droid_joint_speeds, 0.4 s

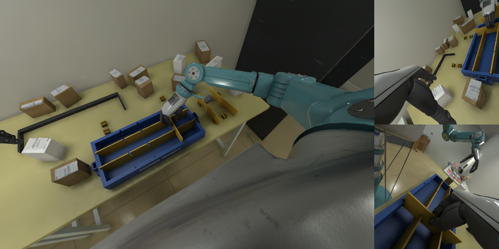R joints 47 44 -59 90 95 -62 -62, 431 -159 75, -2 8 -100, 0 100 8, 0, tips 16 40 125, 21 54 126, 5 54 125. L joints 28 55 -14 114 64 -77 0, 468 310 216, 0 0 -100, -86 50 0, 96, tips 15 12 123, 21 -106 124, 4 -106 125. Torso joints 363. Base. Head -31 58. Camera 108 -35 604, 45 -27 -85, -52 -86 0

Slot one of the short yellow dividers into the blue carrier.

[-0.05, -0.04, -0.01, -0.08, -0.01, 0.04, -0.08, 1.00, 0.000, 0.000, 0.000, 0.000, 0.000, 0.000, 0.000, 0.000, 0.000, 0.00, 0.00, 0.00, 0.00, 0.00, 0.00, 0.00, 0.00, 0.000, 0.000, 0.000, 0.000, 0.000, 0.000, 0.000, 0.000, 0.000, 0.000, 0.000, 0.000, 0.000, 0.00, 0.00]
